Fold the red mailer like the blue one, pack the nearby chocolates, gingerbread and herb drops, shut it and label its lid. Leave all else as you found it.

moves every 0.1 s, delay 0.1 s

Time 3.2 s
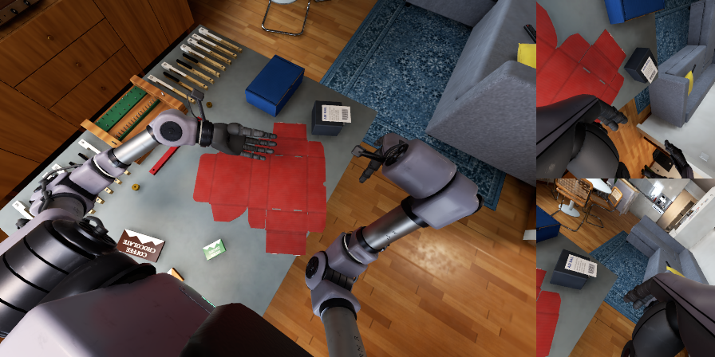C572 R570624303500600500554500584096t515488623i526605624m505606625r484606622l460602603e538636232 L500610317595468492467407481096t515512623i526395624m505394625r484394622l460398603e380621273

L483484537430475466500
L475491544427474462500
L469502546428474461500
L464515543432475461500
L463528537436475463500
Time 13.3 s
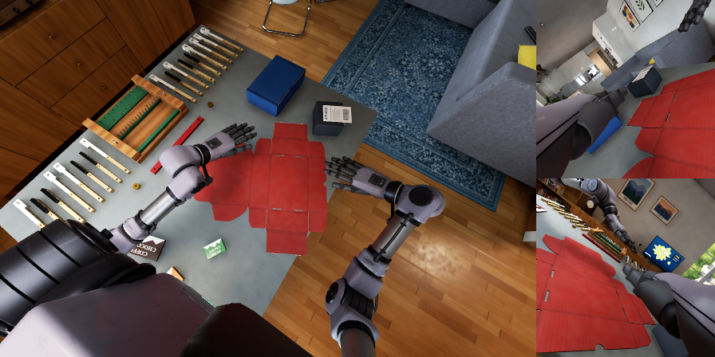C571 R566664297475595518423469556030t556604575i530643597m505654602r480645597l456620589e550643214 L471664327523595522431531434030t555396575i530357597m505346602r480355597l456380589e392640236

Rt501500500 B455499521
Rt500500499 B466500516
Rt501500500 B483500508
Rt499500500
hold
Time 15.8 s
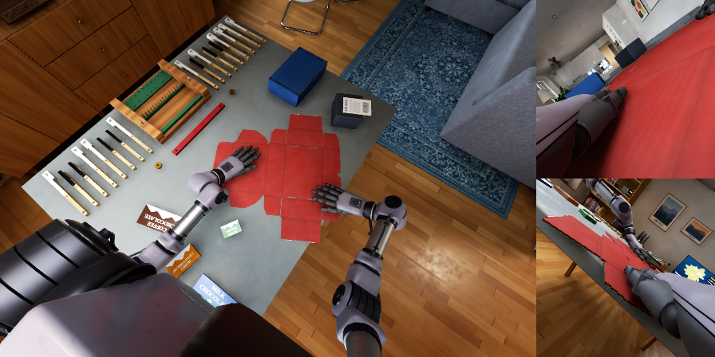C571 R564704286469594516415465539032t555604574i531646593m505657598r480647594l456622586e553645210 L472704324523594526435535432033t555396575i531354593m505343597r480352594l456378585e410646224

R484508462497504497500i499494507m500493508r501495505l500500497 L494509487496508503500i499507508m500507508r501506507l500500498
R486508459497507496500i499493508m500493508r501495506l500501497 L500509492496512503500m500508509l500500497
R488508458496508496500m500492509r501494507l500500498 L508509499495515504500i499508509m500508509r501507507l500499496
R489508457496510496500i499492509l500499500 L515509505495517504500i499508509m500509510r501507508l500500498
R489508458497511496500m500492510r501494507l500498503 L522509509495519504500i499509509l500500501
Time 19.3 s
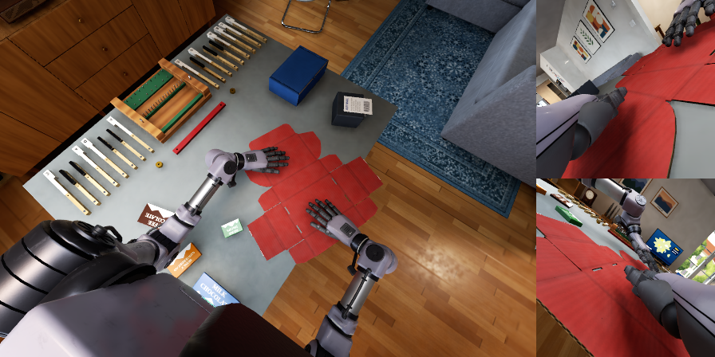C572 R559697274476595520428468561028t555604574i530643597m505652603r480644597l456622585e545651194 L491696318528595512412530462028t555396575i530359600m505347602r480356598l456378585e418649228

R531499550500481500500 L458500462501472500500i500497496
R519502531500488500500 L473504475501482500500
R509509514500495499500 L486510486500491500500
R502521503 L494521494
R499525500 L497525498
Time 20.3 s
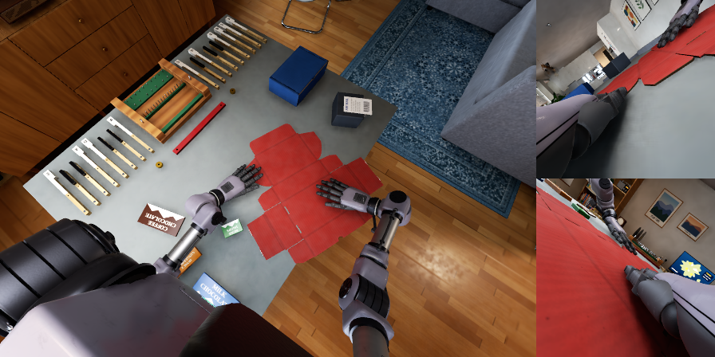C572 R570704291470594516417466545033t555604574i531647593m505658597r480648594l456623585e558642215 L477704307527593524430536438032t555396575i531355595m505343598r480353595l456378585e414644213

R502506476497508497500m500493508r500496505l500498501 L516508521496512504500i499504504m500505506r500504504
R500506475497508498500r501496506l500500499 L517508523496513504500i499504504r500504505
R500506475497508498500i499495506r501495506l500501499 L520507523496513505500i500503501
R499506476497507497500i499494507m500493508 L521507523497513505500m500505506r501504505
R499507478497507497500r501495506 L523507523497513505500i500503501
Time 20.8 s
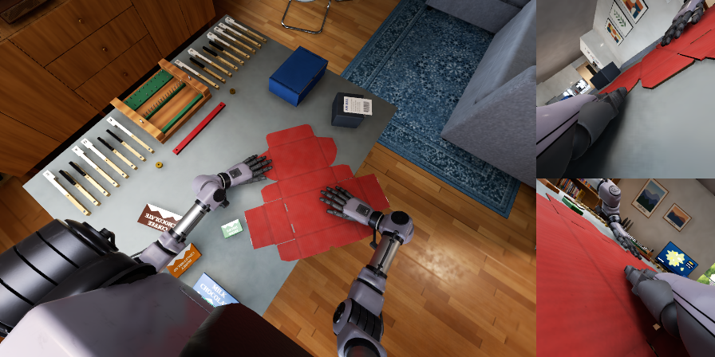C572 R571704281473594521425466557032t555604574i531646594m505656598r480647595l456622585e555648198 L486704319531593518419536454032t555396575i531355594m505344599r480353595l456378585e416649232

R497507479497508497500i499493507m500493508r501496505 L524507523497513505500i500502500m500506507
R496507481496508497500i499493508m500492509 L524507523496513505500i500502502m500507508r501505506
R494507482496507497500i499493508m500492509 L524507522496512505500i500503503r501506506
R492507483496507498500i499493508m500491510 L525507523497513505500m500508509r501506507
R489508483496508498500i499492508 L526507521497513505500i500503504m500509510r501507507
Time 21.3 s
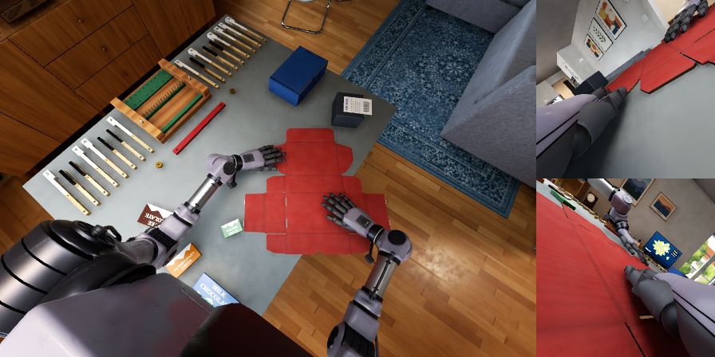C572 R570704274476594525435465567031t555604574i530645595m505655599r480646596l456622585e550651185 L498704331534593512411536472031t555396575i530356593m505344599r480354595l456378585e426651252

R487507484496508497500i499492508m500491510 L526507521497513505500i500503504m500509510r501507507
R485507484496508497500i499492508m500490510 L526507520497513506500i500503505m500510510r501507507
R483508484496508497500i499492508m500490510 L527508518497514506500m500510510r501507507
R480508484495508497500i499492509m500490510 L528508515497514506500i500503505r501505506
R478508483495508497500m500490510 L527509512497514507500m500509510
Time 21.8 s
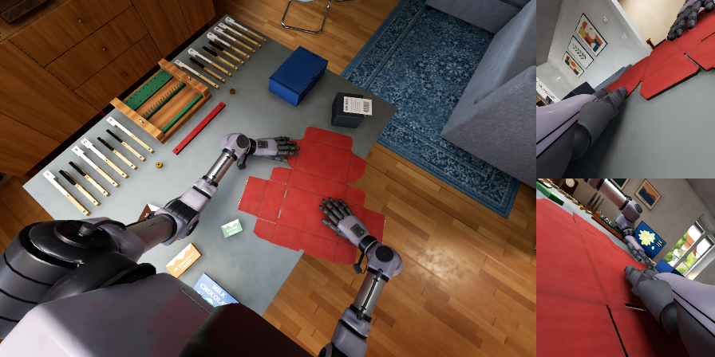C572 R564703269480593530447464577030t555604574i530643596m505654601r480645597l456622585e540652173 L511703343536593504407537495030t555396575i530357595m505346601r480356597l456378585e441647272

R476508482495508498500m500490511 L527509508498514507500i499505506m500510510r501505506
R477509482495508498500r500496503 L526508503498513507500i499504505r501506507
R479508483495506497500 L523508498498511507500m500510511
R483508485495504497500r501495504 L517509496498508507500i499504505m500510511
R489508488 L509510495499504507500i500503504
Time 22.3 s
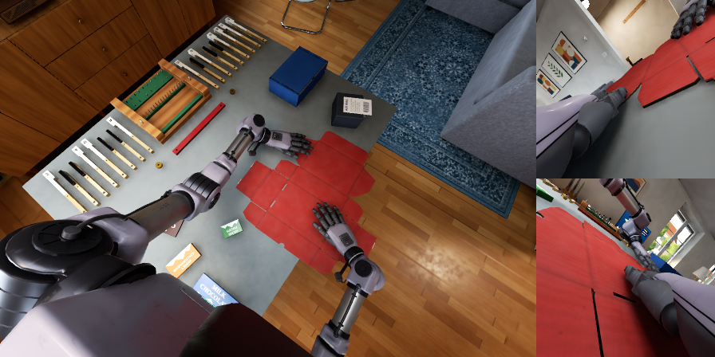C572 R555703264485593533461464585029t555604574i530643597m505654602r480644598l456622585e525651165 L524703347537593496408537515029t555396575i530357597m505347602r480356598l456378585e456637287

Ri499493507r500497503 L502510495m500509510
Lm500509509
Li500503503m500508508r501505505
R496509494r500498503 L498510496i500502503
R495509495 L495510497m500509509r501504505
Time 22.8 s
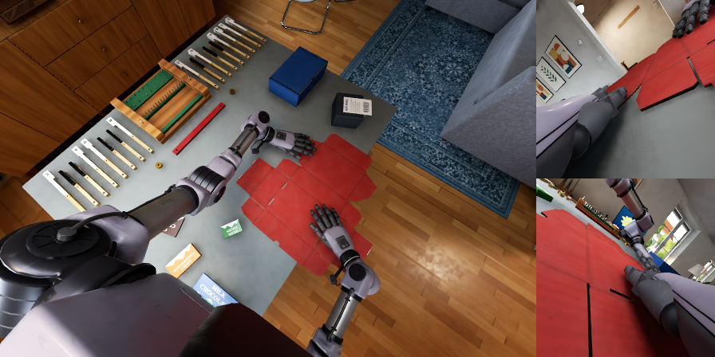C572 R554703263486593533462464585029t555604574i530643597m505654602r480644598l456622585e524651164 L525703347536593495409537517030t555396575i530356597m505346602r480356598l456378585e457636288

R494509496i499493507 L491509499
R494509497494498498500r501496505 L488509500i499505506m500510510r501504505
R493509498r501496504 L486509501i499506506r501504504
R492509499 L484509502m500511511r501505505
R493509499m500490509r500497503 L483509501i499506506r501504504
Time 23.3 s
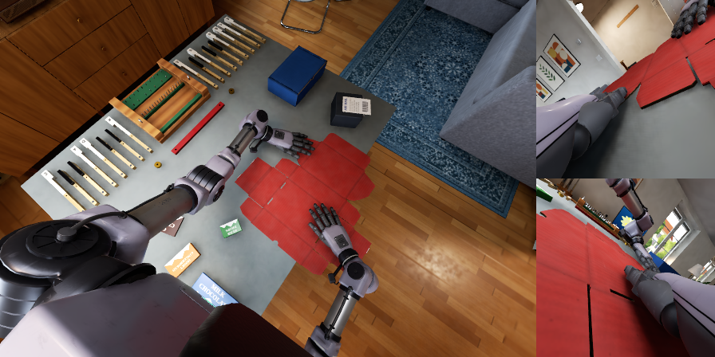C572 R553703264486593533462464585029t555604574i530643597m505654602r480644598l456622585e523651166 L523703348535593495408536518031t555396575i530356596m505345600r480355597l456378585e455636289

Ri499494506r501496504 L487509500i499504504m500512512r501505505
Lr501506506
Rm500490510 Li499505505
Rm500489511r501496505 Lm500513513
R496506496 L494506498i499505506
R498498499 L498499499
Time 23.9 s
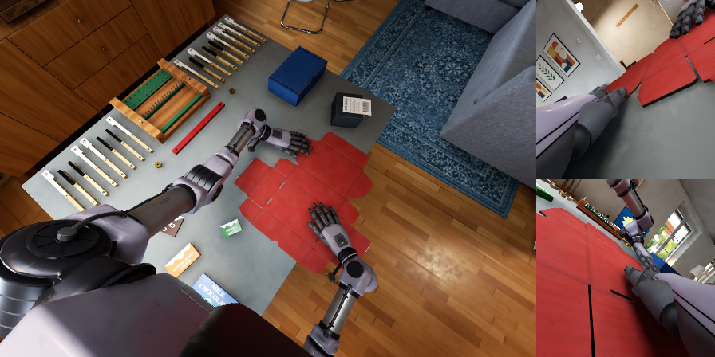C572 R552703264486593533461464585029t555604574i530643597m505653602r480644598l456622585e522651167 L521703348535594495408535518030t555396575i530356596m505346601r480355597l456378585e455636289

R499491501r500497503 L501492499i499506506m500513513
R500486501i499495505 L500487500i499504504m500512511r501505505
R502484499i500499502r500502498 L499485498i500501501
R508484497499500500500i501504496m500494505r500503497 L497486493i500497497r500496496
R521488494502500501500i501506494m500507494r500503497 L496488482500501501500i500496496m500496497
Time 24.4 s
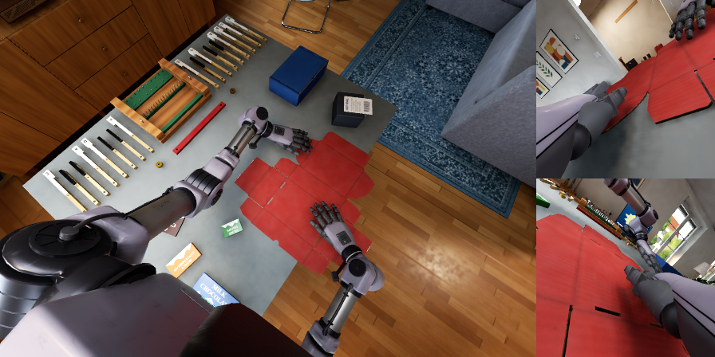C572 R554696264486595529460468586021t555604574i530639602m505642613r480643600l456622585e523651168 L521696347531595495407531517022t555396575i530360600m505359613r480360602l456378585e454639285

R543494489505501502500m500510490r500502498 L491492465m500492492r499495495
R563502484508501503500m500510491 L485496446499501500500m500490491
R577509482511502505500 L480500429499502500500m500493493
R582513484512502505500 L477502420
R579516488512503505500 L475504415500502500500
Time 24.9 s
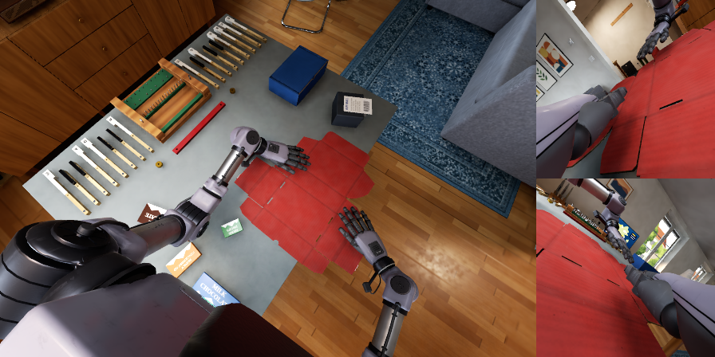C572 R585697258481589543464453581030t555604574i530643597m505654602r480645598l456622585e561644156 L514694319530595494407531519029t555396575i530357597m505347603r480355597l456378585e441651258

R568517493511503505500 L474505414499503500500
R545515499509502504500 L476505421499503500500
R525517506506501502500 L478505430
R505529510503501501500 L483504445499502500500
R490535517502500501500 L487506460
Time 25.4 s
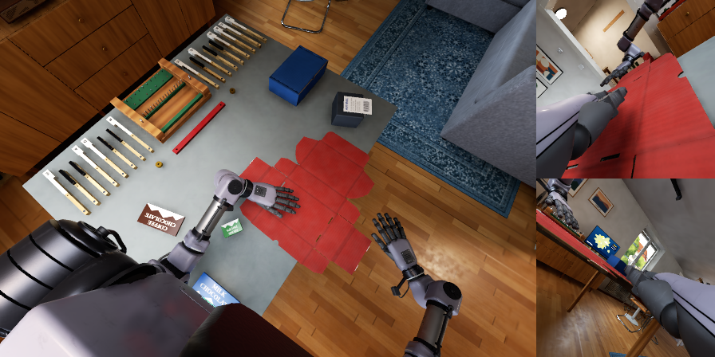C572 R607707259478580555470440574030t555604574i530643597m505654602r480645598l456622585e576640172 L503696280530595493408531522029t555396575i530357597m505347602r480355597l456378585e432650220

R477526528 L493512482
R470514537 L497518493
R466508538499499499500 L499522499
R468504535499498500500 L499521499
R477500528500497500500 L499514499
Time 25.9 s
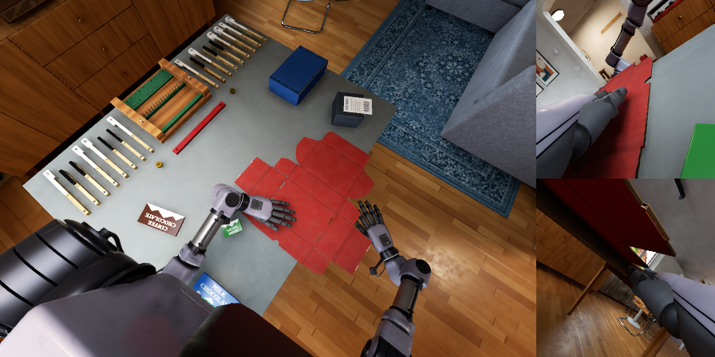C572 R592715276476580556469440573029t555604574i530643597m505654602r480645598l456622585e568645186 L501703275532595492408533523032t555396575i531354594m505343597r480353594l456378585e431649217

R487496518500496499500 L499509499i500502503r500503504l500501501
R495494509500496498500 Ll500501501
R500491507501496496500 Li499504505m500505506r501504505l500501502
R505488507503497492500 Lm500505507r501506507l500500501
R509485508503496490500m500500499 Li499505506m500506507l500501502
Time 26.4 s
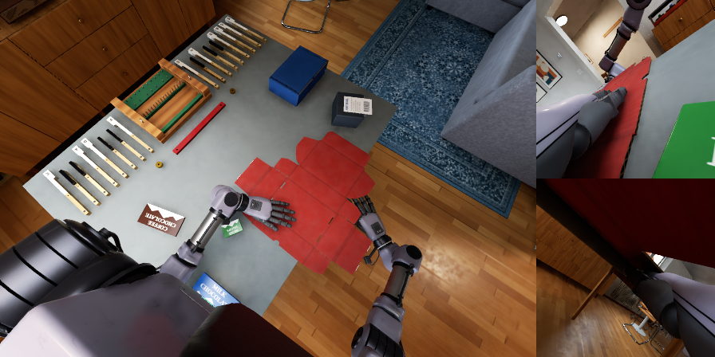C572 R589711282478580555460441570029t555604574i530643597m505653603r480645598l456622585e566646189 L501704275534594492409535523033t555396575i531354593m505343597r480352594l455377584e429649218

R510483507503494492500m500497503r500500499 Li499506507m500508509
R510482506501492494500m500500499r500501499 Li499506508m500508509r501507507l501503503
R507482506500491495500i500499500m500499500 Li499507508m500508509r501507508l501504504
R502483508499491495500m500505494 Li499506507m500508509r501507508l501502502
R495484513496491496500i500501498m500505494 Li499505505m500509510r501506507l500501500
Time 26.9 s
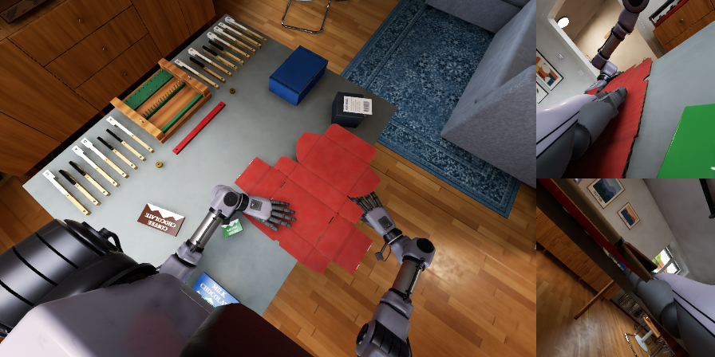C572 R593703286480582554444445562025t555604574i530640601m505648608r480645598l456622585e569644193 L502703276535593492409536523031t555396575i530356596m505344599r480354595l456378586e429649218

R487485517494491497500i501504495 Li499506506r501507508
R482486518492491498500i501505494 Li499506507m500509510r501508509
R479486513488491499500i501506493m500499500 Li499506506m500510511l500501502
R476485506484490500500 Lr501509510l501503504
R473485499483490500500i501505495m500503495 Lm500511511r501510511l500502502
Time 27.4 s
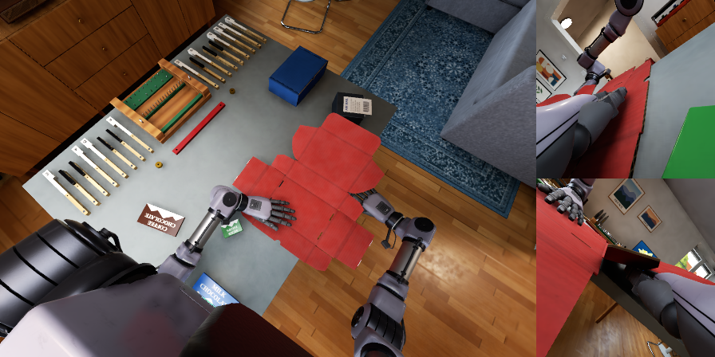C572 R586696292476590535432458560026t554604575i530644596m505648609r480645597l456622585e565643203 L502703276537593493410537522030t555396575i530358598m505345600r480353595l455377583e428649217

R472486495486493500500i500503497 Lm500511511l501502503
R470489494491497499500i500498502 Lr501511511
R473492493495499498500r500499500 Li500503503m500510511r501511512
R474494493498499498500t508498499i500498503 Li500502503m500511511r501512512l501503504
R476497491499498499500t509497499 Ll501503503
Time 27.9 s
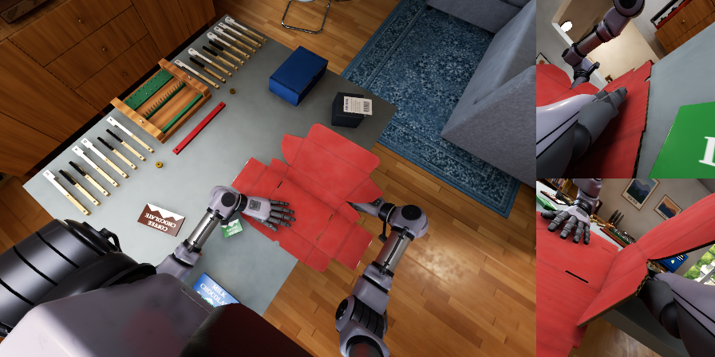C572 R573691289476595520427468561026t549606574i530644596m505650606r480644598l456622585e555646204 L501703276537593493410538523029t555396575i530358598m505346602r480355597l456378586e427649218

R477501488500497500500t510497499i500499501m500499500 Ll500501501
R481504487500497499500t509497500m500503496 Lm500510510l500499499
R483507485501498499500t510496500 Ll500498498
R487509485503500497500 Li500503503r501508508
R490510486505501496500t508497500
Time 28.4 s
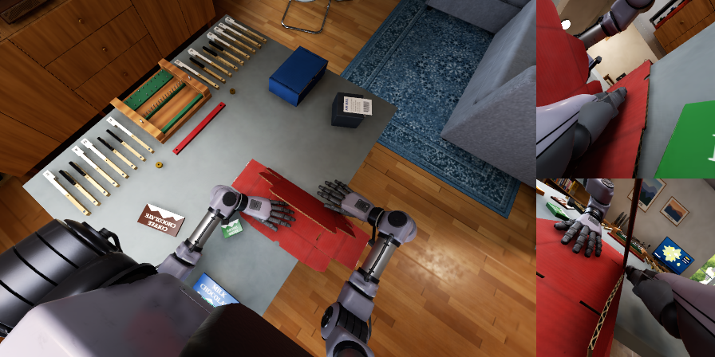C572 R565692284477595521425469559027t555604574i530643597m505650607r480644597l456622585e547650198 L502703276536593492410537523029t555396575i530357597m505347602r480357599l456378586e428649218

R493508490504501497500t508497500 Lm500509510r501508508
R496506493503501498500t506498500 Lr501508508
Rt508497500
Lm500510510r501507508
hold
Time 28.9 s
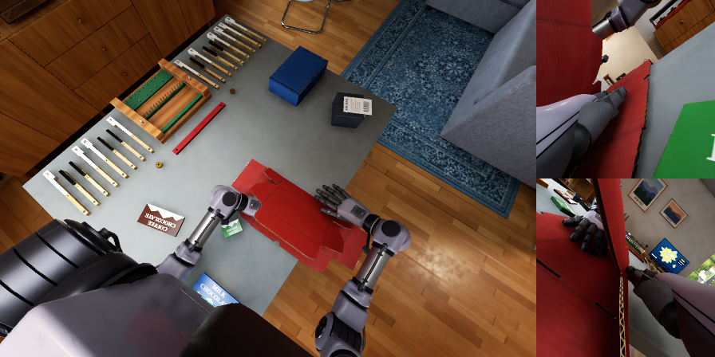C572 R564693282480594526426468559027t554605574i530643597m505650606r480644597l456622585e545651194 L501703276536593492410537523029t555396575i530357597m505346602r480356598l456378585e428649218

Lr501507507
R499504497499499498500t510496500 Lm500510509r501509509
R501502499498498499500 Lm500509509r501509508
R505499502497498501500 Lr501507506
R512495507496498502500 Lm500509509
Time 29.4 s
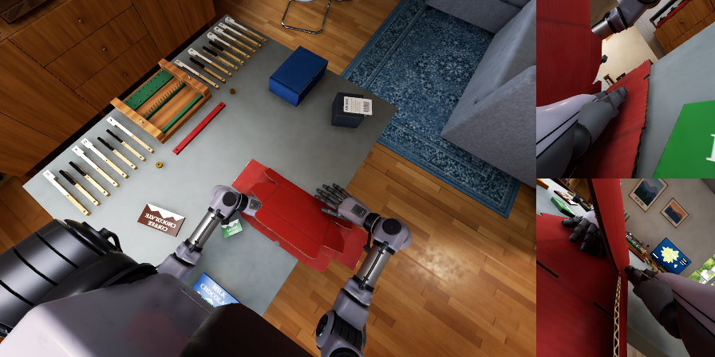C572 R565693283478595523426468559028t558603574i530643597m505650606r480644597l456622585e547650196 L501703276536593492410537523030t555396575i530357597m505346602r480356598l456378585e428649218

R518494510496498503500
R524498510497500502500 Lm500510510r501508508
R527504507499502501500 Lr501507507
R528509506501502500500t501499500
R528511506t501500500
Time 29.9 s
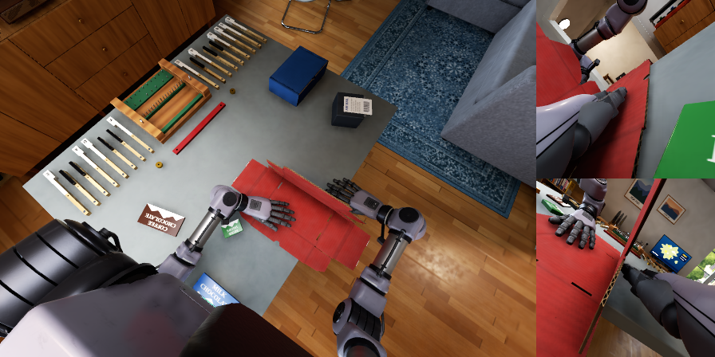C572 R575692287475595520427468560030t562601574i530643597m505650606r480644597l456622585e556646203 L501703276536593492410537523030t555396575i530357597m505346601r480356598l456378585e428649218

R528511502502501501500
R532512494t496502500 Lr501507508
R544515481500500500500t498501500
R553513469499500498500t495502500
R550502459t496502500 Li499504504
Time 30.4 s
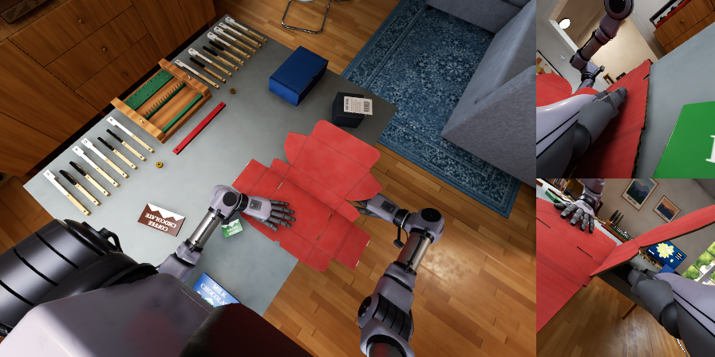C572 R593699284474594521428467560029t560602574i530643597m505650606r480644597l456622585e570640207 L501703276536593492410537523030t555396575i530357597m505346601r480356598l456378585e428649218

R541494452500502500500 Lr501507507
R533489448503504503500 Lm500510511
R522488448505505506500 Li499504505
R504491456506506507500t501500500
R486493466507506508500
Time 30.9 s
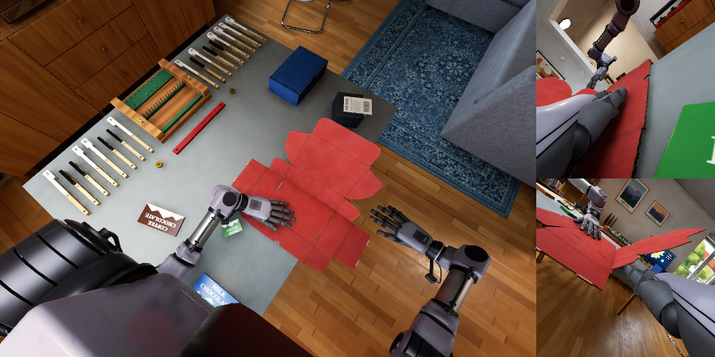C572 R611694259471592528434460563028t556604574i530643597m505650606r480644597l456622585e584636184 L501703276536593492410537523029t555396575i530357597m505346602r480356598l456378585e428649218

R473493469508506508500t499500500 Lm500511511r501506507
R466490467508506508500t497501500
R460488466508506508500t496501500 Lm500511510r501506507
R454485466509506508500t499500500 Lr501507507
R449483466510506508500 Lm500510509r501508508
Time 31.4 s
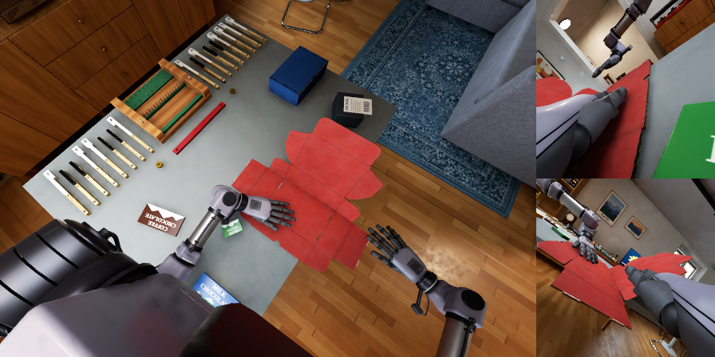C572 R593688243464582544447443563027t554605574i530643597m505650606r480644597l456622585e579632151 L501703276536593492410537522029t555396575i530357597m505347602r480356598l456378585e428649218

R442481464511506508500 Lm500510510
R436480463511506508500 Lr501506506
R429478462511506509500 Lm500511510r501505505
R421476462512506509500 Lm500510510
R430479468511505508500
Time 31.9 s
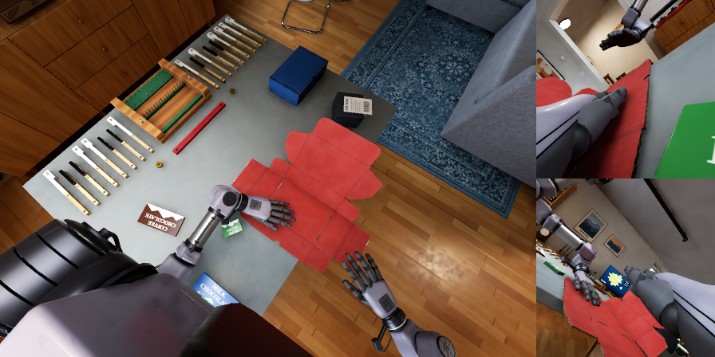C572 R559677225459567562463426556028t555604574i530643597m505650606r480644597l456622585e574614122 L502703276536593492410537523029t555396575i530357597m505347601r480356598l456378585e428649218

R458487481 Lm500511511
R488496494 Li499504504
hold
hold
R500500499 Lr501506505
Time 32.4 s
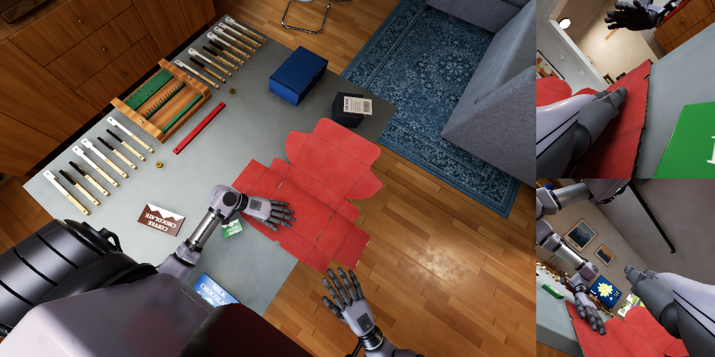C572 R549674220458562567467421552028t555604574i530643597m505650606r480644597l456622585e570611118 L501703276536593492410537523030t555396575i530357597m505346601r480355598l456378585e428649218

Rm500504495 Li499505505
Rt507495503i500497504m500503496 Lm500512512
Rt522474516i498487513m500496503r500496504l500499501 Lr501504505
Rt518444535i497478519m500476515r501487513l501496505 Li499505506
Rt488419545i497472520m500463517r502478517l503489512 Li499505505
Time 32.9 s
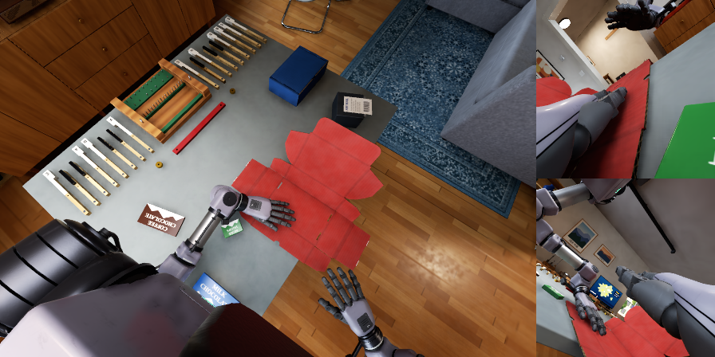C572 R549674220458562567467421552043t576578591i529630610m505642614r481639603l456621587e571611118 L502703276536593492410537523030t555396575i530357597m505346601r480355597l456378585e428649218

Rt443411533i498481512m500465511r503475516l504482516 Li499505506r501506506
Rt448440514i498485507l503488510 Li499505505
Rt465468500i499492504m500493501r502485506 Li499505506
Rt485489497r501490504l501496502 Lm500512512r501506507
hold
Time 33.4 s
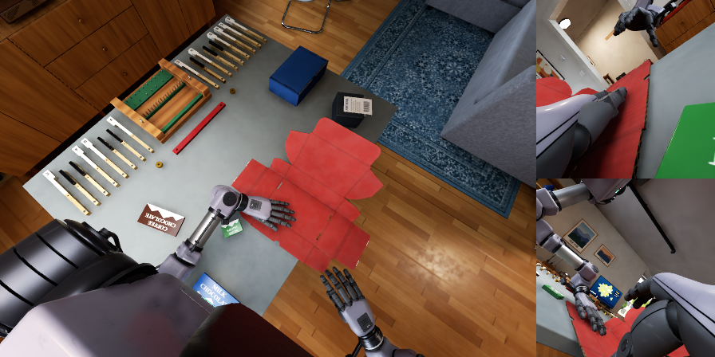C572 R549674220458562567467421552096t520490624i526607624m505607625r484610620l460603603e570611118 L502703276536593492410537523029t555396575i530357597m505347602r480356598l456378585e428649218

Lr501506506
R492505502503502502500 L499506498m500512512r501505506
R477516510510506506500 L501498499i499505505r501505505
R465522515515509508500 L500492499
R466519515515509508500 L500487500i500502502m500509509r501504504
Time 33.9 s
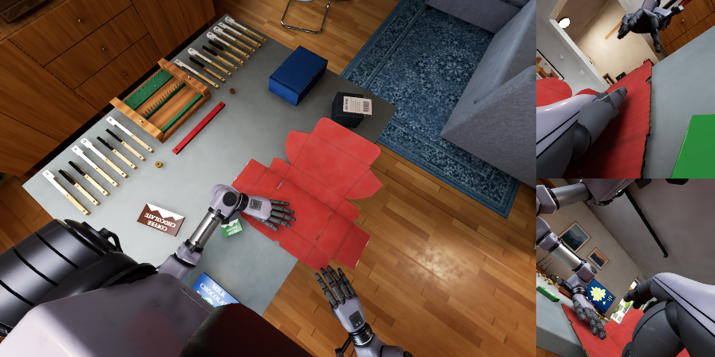C572 R541678224460550577477413544096t515488623i526606624m505607625r484606622l461598605e552624120 L502701275534594492409535523025t555396575i530361601m505351607r480360602l456378585e430649217

R476511512510507505500 L501485501501501505500i500498498m500509508r500499499
R485505510505505502500 L503485504501503503500i501496496m500503503r500495495
R491502510502504501500 L503488511500509501500i500496496m500494495
R495500510502503501500 L505494523500516501500m500490490r500497496
R498500511501503500500 L509499537500522500500m500492491
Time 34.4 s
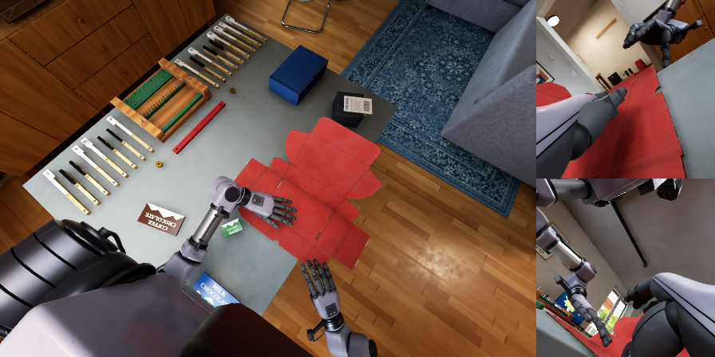C572 R533681229465539585485408537096t515488623i526606624m505607625r484606622l461598605e537631125 L502695278530595490410531531026t555396575i530357598m505353609r480356599l456378585e433650220

R499499513501502500500 L514503548500526500500m500494492
R500499513501502500500 L515504550500525500500m500495494
R501500513501502501500 L515503544500520500500
R501500513500502500500 L510506530500513500500m500496495
R499500513 L505513513m500498497
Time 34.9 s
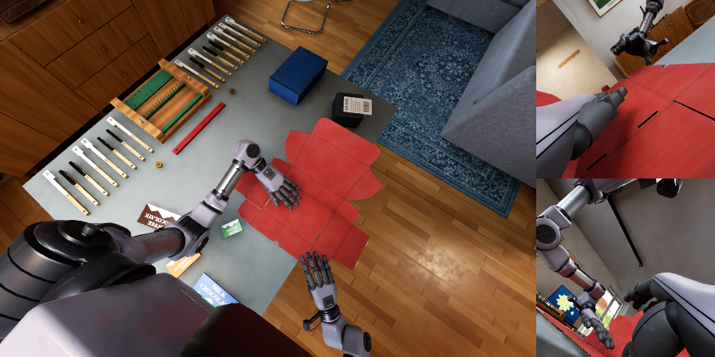C572 R533681237468538587487407535096t515488623i526606624m505607625r484606622l461598605e533635129 L509697301523595479431531565029t555396575i530357597m505347603r480356597l456378585e447650259

R498499514500501500500 L500519502500501501500m500498497
R497500512 L499523497m500498497
R497498510499498500500 L499519498m500498498
R498494507496496499500 L499513499m500501501
R497487506495494498500 Lm500502502r500503504
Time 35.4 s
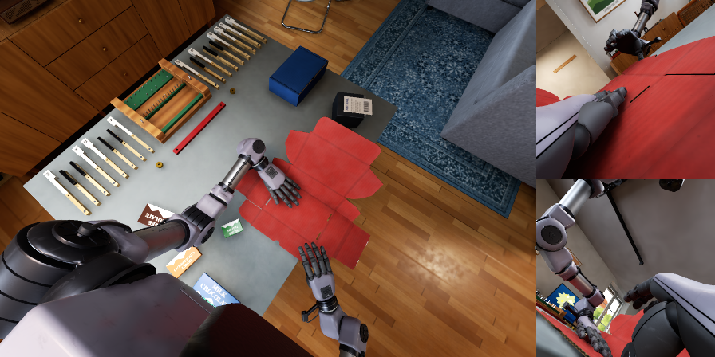C572 R531680242467540585486408538096t516484622i526606624m505607625r484606622l461598605e530637132 L509704302525594477432534565033t555396575i531353593m505343597r480353593l456377585e448649262

R494480511494494497500t499505502 Li499504505m500502502r500504506
R492476516494493497500t499506502 Li499505506m500503503
R491475521493493496500t499509503 Lm500504504
R492477525494493496500t499514505 Li499505506m500504504r501505506l500501501
R492478531494492496500t499517506 Li499505506m500505504
